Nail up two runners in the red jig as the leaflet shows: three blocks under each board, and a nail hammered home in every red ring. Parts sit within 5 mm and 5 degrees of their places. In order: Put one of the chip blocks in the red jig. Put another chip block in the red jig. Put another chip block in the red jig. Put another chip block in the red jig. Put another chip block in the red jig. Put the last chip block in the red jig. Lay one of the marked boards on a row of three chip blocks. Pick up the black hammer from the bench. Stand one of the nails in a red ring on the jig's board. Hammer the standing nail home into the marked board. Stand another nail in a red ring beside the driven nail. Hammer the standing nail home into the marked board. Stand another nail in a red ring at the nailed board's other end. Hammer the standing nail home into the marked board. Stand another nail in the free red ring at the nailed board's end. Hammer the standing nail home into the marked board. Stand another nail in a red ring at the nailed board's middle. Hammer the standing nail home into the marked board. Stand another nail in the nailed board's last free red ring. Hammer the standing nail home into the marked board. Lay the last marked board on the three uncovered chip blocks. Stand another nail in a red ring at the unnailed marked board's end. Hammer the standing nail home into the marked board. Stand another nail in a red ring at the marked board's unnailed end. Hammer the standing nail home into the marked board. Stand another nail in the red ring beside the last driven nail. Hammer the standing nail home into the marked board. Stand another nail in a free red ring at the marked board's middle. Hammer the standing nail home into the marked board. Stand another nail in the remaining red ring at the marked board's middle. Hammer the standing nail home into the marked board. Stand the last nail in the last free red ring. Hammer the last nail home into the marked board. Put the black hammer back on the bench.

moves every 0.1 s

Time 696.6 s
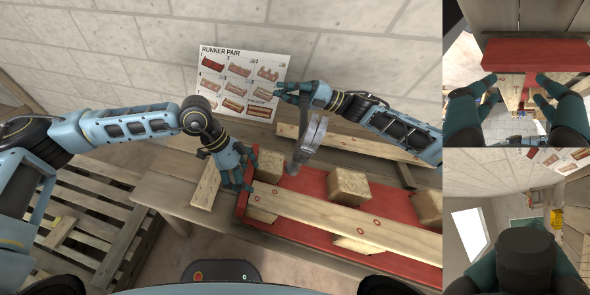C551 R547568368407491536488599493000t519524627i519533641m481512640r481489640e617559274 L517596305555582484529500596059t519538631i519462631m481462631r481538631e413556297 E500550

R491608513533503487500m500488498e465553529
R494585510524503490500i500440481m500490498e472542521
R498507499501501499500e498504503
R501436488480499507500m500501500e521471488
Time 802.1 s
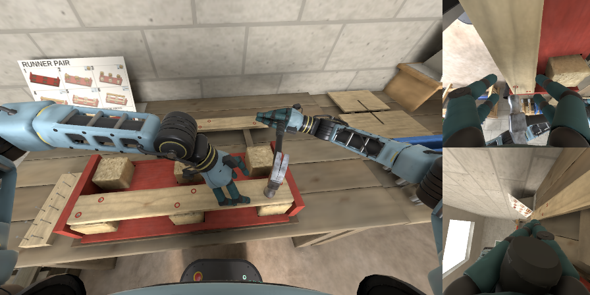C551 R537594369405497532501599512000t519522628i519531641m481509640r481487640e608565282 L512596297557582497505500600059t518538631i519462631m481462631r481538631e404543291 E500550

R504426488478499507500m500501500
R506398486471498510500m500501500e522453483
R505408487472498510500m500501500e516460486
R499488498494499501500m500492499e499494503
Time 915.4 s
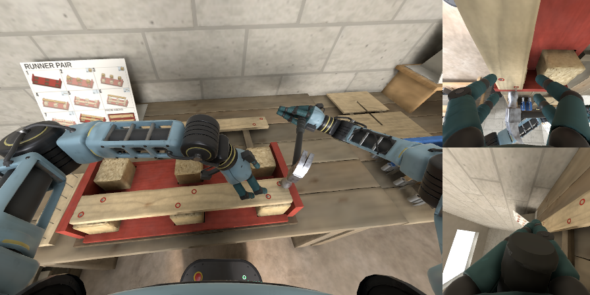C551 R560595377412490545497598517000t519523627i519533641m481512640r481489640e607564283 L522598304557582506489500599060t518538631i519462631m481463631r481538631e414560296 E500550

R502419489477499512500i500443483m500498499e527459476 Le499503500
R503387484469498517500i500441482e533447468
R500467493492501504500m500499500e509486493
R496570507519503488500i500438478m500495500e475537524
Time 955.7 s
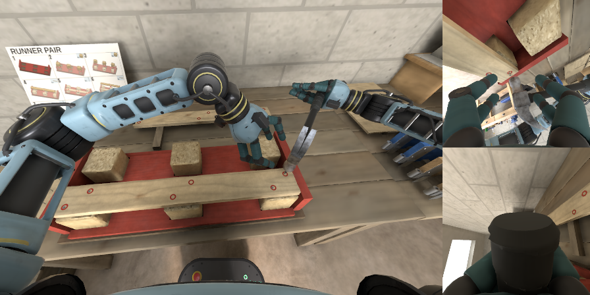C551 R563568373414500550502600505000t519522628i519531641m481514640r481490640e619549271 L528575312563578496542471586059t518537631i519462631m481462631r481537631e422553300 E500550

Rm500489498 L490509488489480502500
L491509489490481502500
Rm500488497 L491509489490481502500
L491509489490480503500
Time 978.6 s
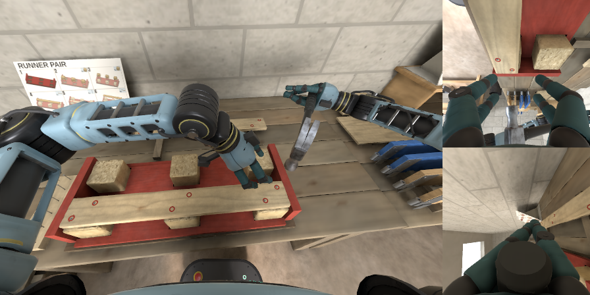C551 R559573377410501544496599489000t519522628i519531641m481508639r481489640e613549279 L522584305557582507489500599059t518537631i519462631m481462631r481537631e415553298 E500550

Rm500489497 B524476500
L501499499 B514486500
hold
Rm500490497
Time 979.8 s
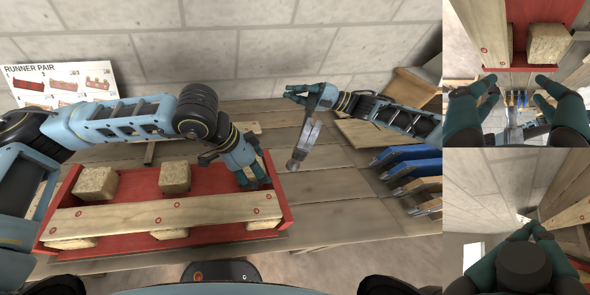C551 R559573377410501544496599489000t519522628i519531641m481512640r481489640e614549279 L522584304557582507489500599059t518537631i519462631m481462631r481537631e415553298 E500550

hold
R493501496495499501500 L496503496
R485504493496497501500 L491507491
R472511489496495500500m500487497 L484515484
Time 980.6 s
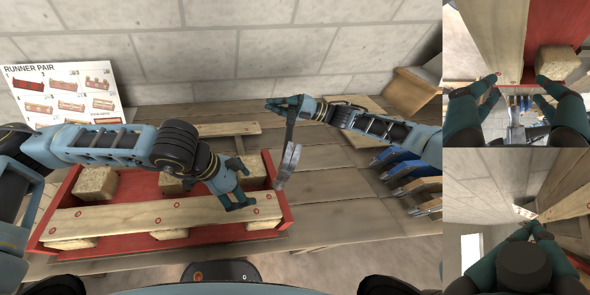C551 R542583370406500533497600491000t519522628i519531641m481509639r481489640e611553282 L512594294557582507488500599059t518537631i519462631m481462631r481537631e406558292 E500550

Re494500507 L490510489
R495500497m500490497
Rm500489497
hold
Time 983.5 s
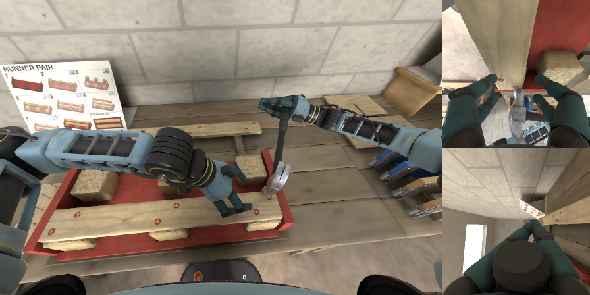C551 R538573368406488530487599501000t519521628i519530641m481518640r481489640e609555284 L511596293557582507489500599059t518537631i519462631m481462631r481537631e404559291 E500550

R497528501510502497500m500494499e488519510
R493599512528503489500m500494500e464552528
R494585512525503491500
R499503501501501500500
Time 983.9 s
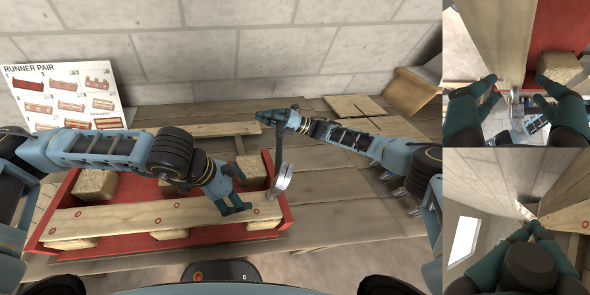C551 R537595370405488530494598521000t519522628i519531641m481510640r481487640e603564287 L511596293557582506489500599059t518537631i519462631m481462631r481537631e404559290 E500550

R504411487473498509500e531451477
R505393483469498510500m500501500e534446472
R500481494497500501500m500498499e504494498
R494578509523503491500e470544524
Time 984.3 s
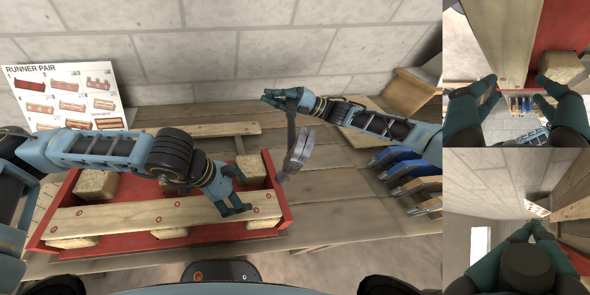C551 R538575369406488531488599504000t519522628i519531641m481512640r481489640e612552283 L511596294557582507489499599059t518537631i519462631m481462631r481537631e404559293 E500550

R493598514528503489500m500495499e463554530
R496544507512502495500m500499500e484524511
R502446492483499505500e520469486
R506383481465497512500e537441469 Le500500500
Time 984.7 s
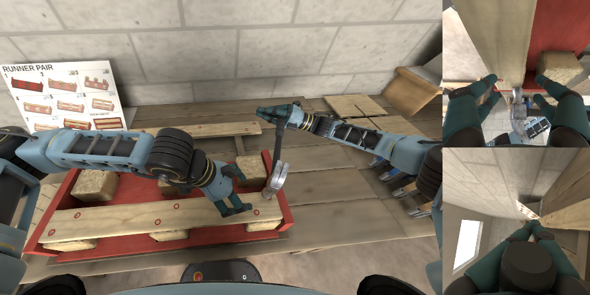C551 R538584369405489530491599509000t519522628i519531641m481512640r481489640e605561286 L511596293557582506489500599059t518537631i519462631m481462631r481537631e404559290 E500550

R503436489483499506500e518470486
R496544504514502495500m500495499e482527515
R493603514529503489500m500493499e461555532
R494580511523503492500m500497499
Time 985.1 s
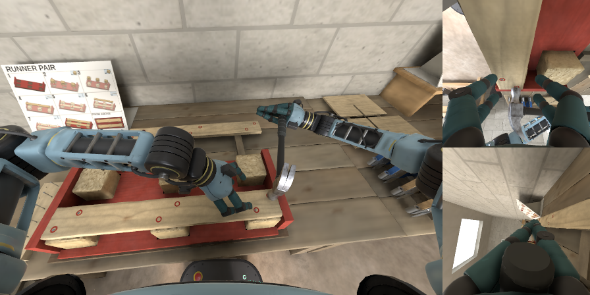C551 R538592371405488529493598519000t519522628i519531641m481511640r481489640e605560287 L511596294557582507489500599059t518537631i519462631m481462631r481537631e404558291 E500550

R499491499498501501500m500498500
R504403485471499509500e534449474 Le500499500
R505397483471498510500e532449474
R500489496499500501500m500501500e501497499
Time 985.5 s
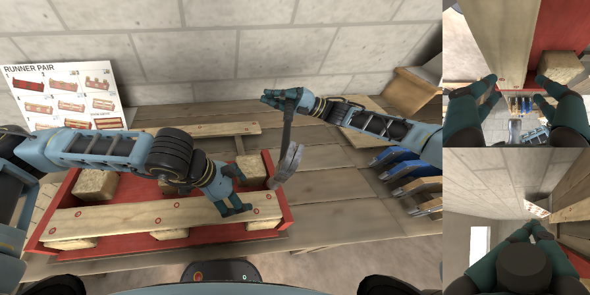C551 R539569368406487531486599498000t519522628i519531641m481516641r481489640e611552283 L511596293557582507489500599059t518537631i519462631m481462631r481537631e404558292 E500550

R494584510524502490500m500494499e467545527
R493598514528503489500m500496499e463552529
R496542506512502496500m500501500e484524511
R502444492483500506500m500498500e521469486
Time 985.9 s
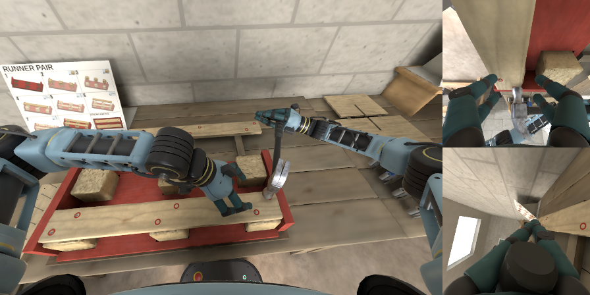C551 R537593371405488529494598518000t519522628i519531641m481512640r481488640e602564287 L511596293557582506489500599059t518537631i519462631m481462631r481537631e404558290 E500550

R506382482465498512500e538441469 Le501501500
R503436489483499506500e519468484
R496544504514502495500e481527516
R493604513529503489500m500492498e461555531
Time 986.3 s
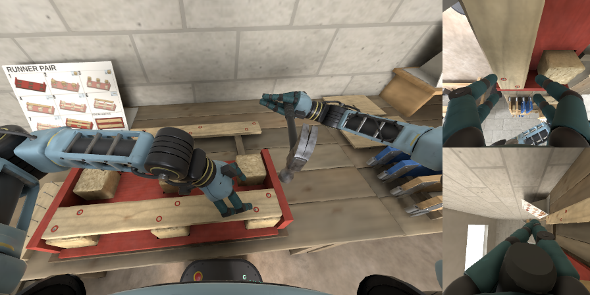C551 R538582371405488530491599510000t519522628i519531641m481511640r481489640e609554285 L511596294557582507489499599059t518537631i519462631m481462631r481537631e404558293 E500550

R494581511523503492500m500499500
R499518500499502496500m500499500
R505471488475500497500
R507459485471500497500r500504499
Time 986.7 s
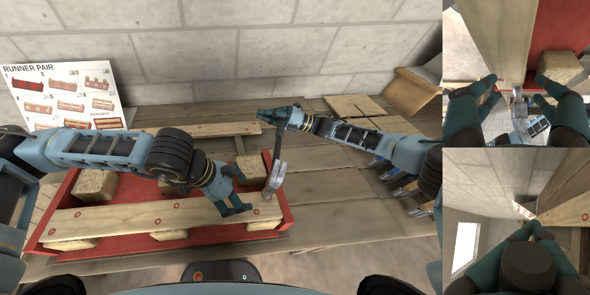C551 R538590370405495531496600504000t519522628i519531641m481512640r481489640e606560286 L511596293557582507489500599059t518537631i519462631m481462631r481537631e404558291 E500550

R505471490479500498500m500501500
Rm500498500r500501500
R500498500495500500500m500496499
Rr500499500
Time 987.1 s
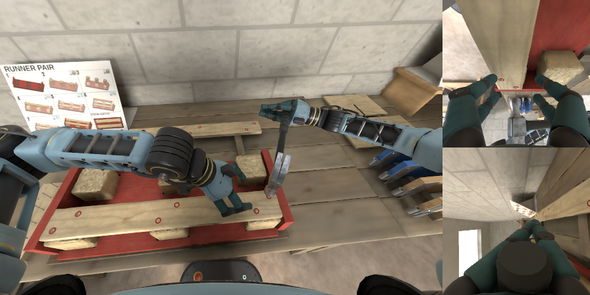C551 R540586369405499531498600495000t519522628i519531641m481519641r481490640e610554283 L511596293557582506489500599059t518537631i519462631m481462631r481537631e404558291 E500550

Rm500492499
R499498498494500500500m500487498
Rm500486497
R498498499492500501500m500485497
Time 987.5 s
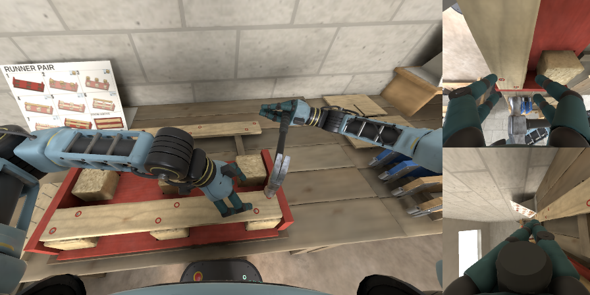C551 R540586369405500532498600494000t519522628i519531641m481514640r481490639e610554283 L511596293557582507489500599059t518537631i519462631m481462631r481537631e404558291 E500550

Rm500489498e499504501
R498498499493500500500m500487497e501510499
R499498498493499500500e502518496
Rm500490498
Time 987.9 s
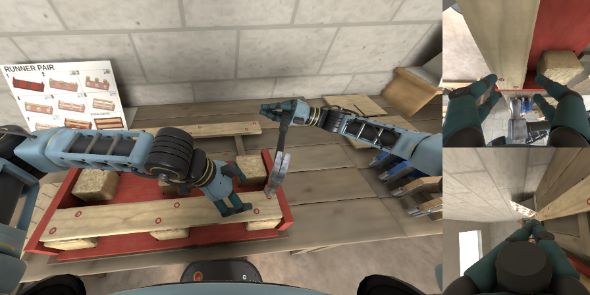C551 R539586369405500531498600492000t519522628i519531641m481511639r481490639e610557282 L511596293557582507489500599059t518537631i519462631m481462631r481537631e404558291 E500550

Rm500491498e501519495
R499498499
R499498499495501500500m500489498
hold
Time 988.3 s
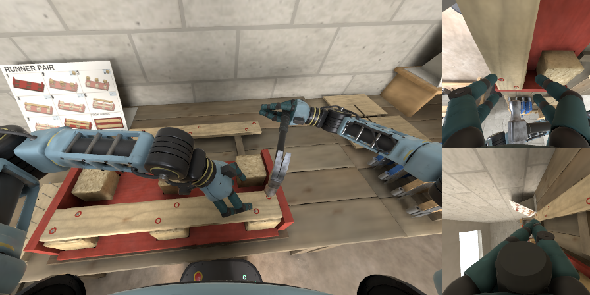C551 R539586369405500531498600492000t519522628i519531641m481512640r481490639e611563281 L511596293557582507489500599059t518537631i519462631m481462631r481537631e404558291 E500550

hold
Rm500489498
Rm500490498
R499493498494500501500
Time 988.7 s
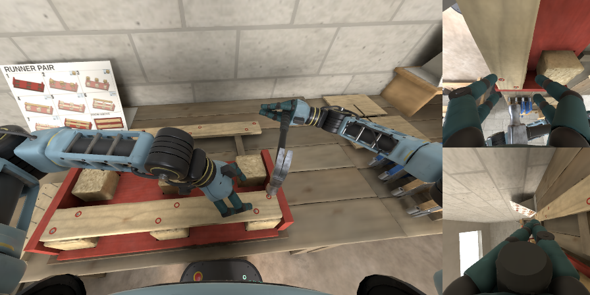C551 R539586369405500532498600492000t519522628i519531641m481513640r481490639e611563280 L511596293557582507489500599059t518537631i519462631m481462631r481537631e404558291 E500550

R499453494489500509500
R498417490486500516500
R494472496504500509500e499504502
R491570506528501495500m500488497e471543522
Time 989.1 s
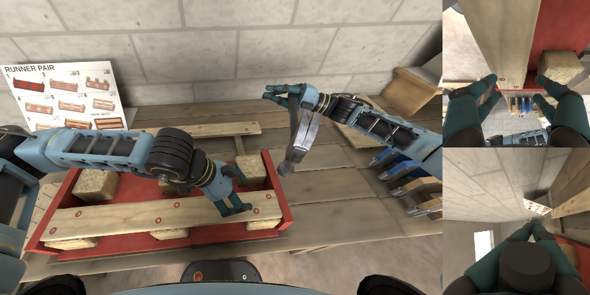C551 R539571368406490531487599493000t519522628i519531641m481508639r481489639e614559278 L511596293557582507489500599059t518537631i519462631m481462631r481537631e404558292 E500550

R491609510533502489500m500488497e461555528
R494573507m500494498e473536517 Le500504501
R500472496490500503500m500492497e510487496
R506388486464498512500m500499499r500502500e535447479
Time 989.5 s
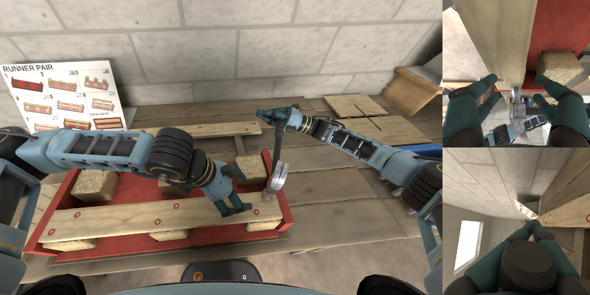C551 R537587369405489530491599507000t519522628i519531641m481503638r481488640e606571282 L511596293557582506489500599059t518537631i519462631m481462631r481537631e404559290 E500550

R504421488476499508500m500503501r500502500e525463485
R497529500508501496500m500502501r500501500e488514509
R493599508527503488500e466547524
R494583509523502491500e470541519
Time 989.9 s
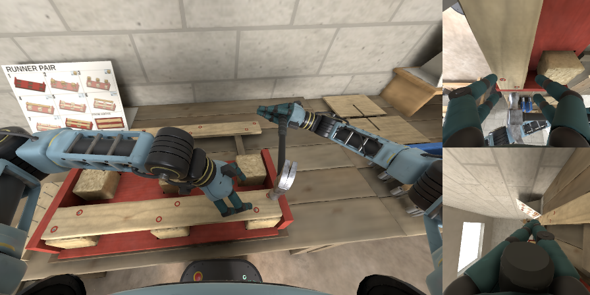C551 R538592370405489530493599513000t519522628i519531641m481510640r481489640e607569283 L511596294557582507489500599059t518537631i519462631m481462631r481537631e404559291 E500550

R500493500497501501500m500499500e503499499
R504398488468499510500m500501500e533452481
R505405486472499509500e530457482
R499505497502501499500m500496499e496504504
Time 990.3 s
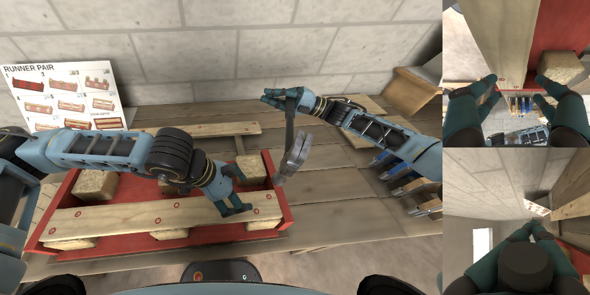C551 R539570368406488531485599493000t519522628i519530641m481516641r481489640e613561280 L511596293557582507489500599059t518537631i519462631m481462631r481537631e404559292 E500550

R494591508525503489500m500492499e467544523
R493592511526502490500m500496499e466544522
R498515502503501498500m500496499e495507505
R504415490473499509500m500499500e529460483
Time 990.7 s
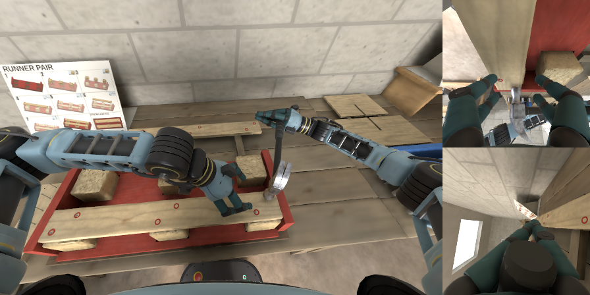C551 R537591370405489530492599510000t519522628i519531641m481509639r481489640e605572283 L511596293557582506489500599059t518537631i519462631m481462631r481537631e404559290 E500550

R505392485467499511500e534451479
R500479493495500501500e505492499
R494578506522502491500m500491498e470537521
R493600511528502489500m500495499e463547525
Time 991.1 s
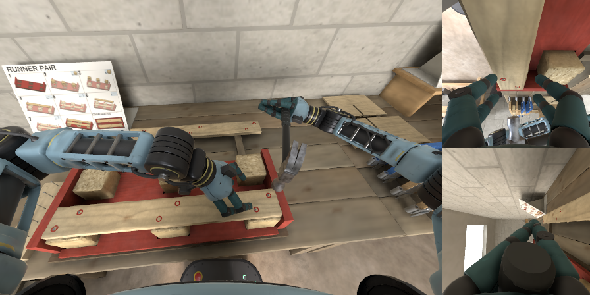C551 R538587371405489530491599509000t519522628i519531641m481510640r481489640e609566283 L511596294557582507489500599059t518537631i519462631m481462631r481537631e404559292 E500550

R496545506512502495500m500499500e484522510
R502442493481500505500e521472490
R507386484464498512500e537446477
R503448490484500505500m500499500e516476493
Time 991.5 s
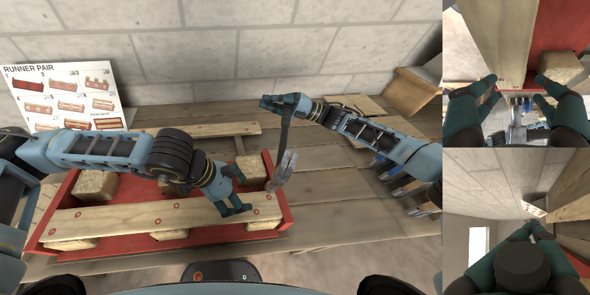C551 R539571368406488531486599494000t519521628i519530641m481518641r481490640e611564280 L511596293557582507489500599059t518537631i519462631m481462631r481537631e404559291 E500550

R496557504515502494500e478528515
R493604511528502489500m500493498e462550525
R495570508m500498499e473534516
R500473497491500503500m500501500e510487495
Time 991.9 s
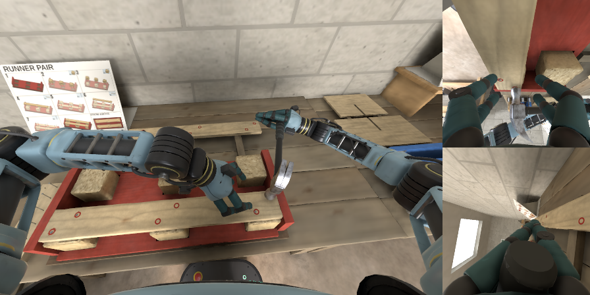C551 R538595370405489529493599515000t519522628i519531641m481509639r481489640e604572283 L511596293557582506489500599059t518537631i519462631m481462631r481537631e404559290 E500550

R505389486466499511500m500501500e536448480
R504411487474499508500e528460484
R498515499505501498500m500498500e492509507
R493597509527503489500m500496500e465546524
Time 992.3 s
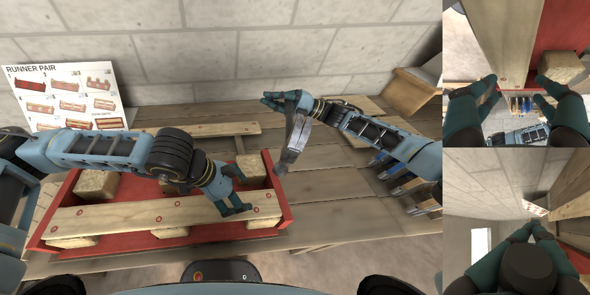C551 R539580370405489531489599501000t519522628i519531641m481513640r481489640e612562282 L511596294557582507489499599059t518537631i519462631m481462631r481537631e404559293 E500550

R494591511526502490500m500497500e466544520
R499515502504501498500e495508503
R504419490474499508500e528461486
R506388485466498512500m500500499e535447479
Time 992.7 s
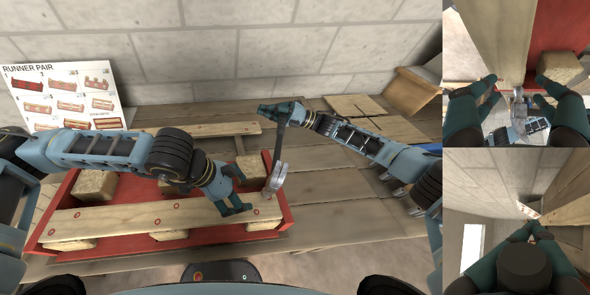C551 R538587370405489530491599506000t519522628i519531641m481513640r481489640e607568282 L511596293557582506489500599059t518537631i519462631m481462631r481537631e404559290 E500550

R501470493492500503500m500501500e508486497
R495573506520502492500m500494499e471537520
R493602511528503489500m500494499e463550524
R495560506515502493500m500496499e478529513
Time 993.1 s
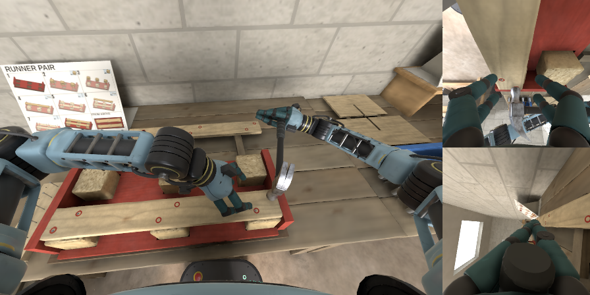C551 R538595371405489530493599515000t519522628i519531641m481512640r481489640e605571284 L511596293557582506489500599059t518537631i519462631m481462631r481537631e404559291 E500550

R501496495488501496500e510489496
R505462487469500497500m500499500e527464486
R506461488471500498500e523467488
R504477493m500498500e511481494
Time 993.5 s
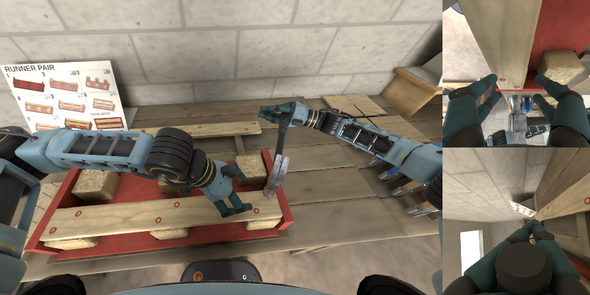C551 R539588369405499531496600492000t519522628i519531641m481516640r481489640e610564281 L511596293557582507489500599059t518537631i519462631m481462631r481537631e404559291 E500550

Rm500493499e502492500
Rm500495499
R499498500496500500500m500494499
hold
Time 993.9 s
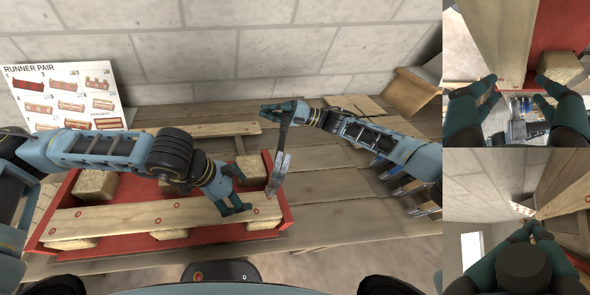C551 R540586368405500531497599489000t519522628i519531641m481518641r481489640e611563280 L511596293557582506489500599059t518537631i519462631m481462631r481537631e404559291 E500550

Rm500493499
R499490497494500501500m500492499
R499451493489499506500m500491499
R498424489487499509500m500490499e513474490
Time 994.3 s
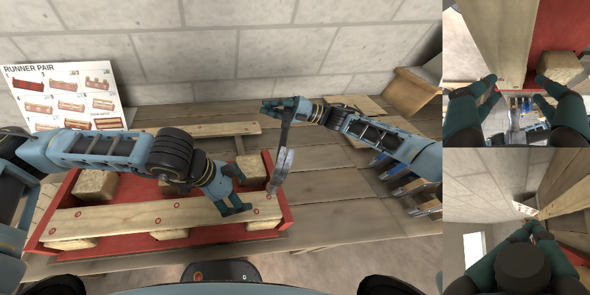C551 R540578368405498531493599487000t519522628i519531641m481520641r481489640e612561279 L511596293557582506489500599059t518537631i519462631m481462631r481537631e404559291 E500550

R494486496506500502500m500487498e499502502
R491579506529502491500m500486498e474541520
R491609511533503488500m500488498e467553522
R495565507518502493500m500491498e479532513
